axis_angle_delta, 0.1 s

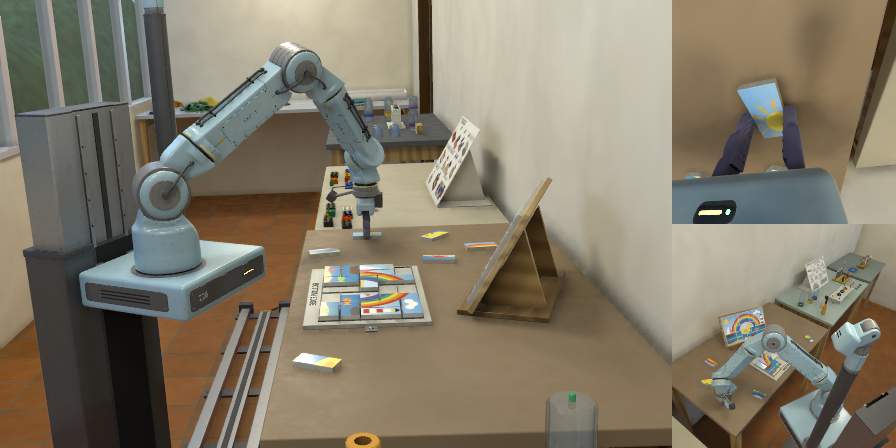R 342 460 20, 0 0 -100, -38 92 0, 34. Base. Camera 1148 -1311 532, -44 86 -25, 90 44 -4

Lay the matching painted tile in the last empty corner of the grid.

position: 0.0 0.0 0.5; gripper: 2.4
base: 0.0 0.0 0.0
